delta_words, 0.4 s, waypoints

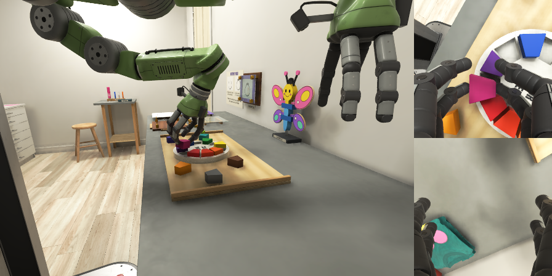R 213 40 325, 0 100 0, 28 0 96, 126, tips 18 -74 147, 18 74 147, -18 74 147, -18 -74 147. L -86 178 664, -40 89 23, 71 14 69, 28, tips 18 22 146, 18 -22 147, -18 -24 147, -18 24 147. Base. Camera 258, 0 27 96, 100 2 0

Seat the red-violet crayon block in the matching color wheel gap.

R near 1i500500500m500500500r500500500 L down 7 away 1 tipaway 0 open 1t500501501i500500500m500512497r500489497 B500500500
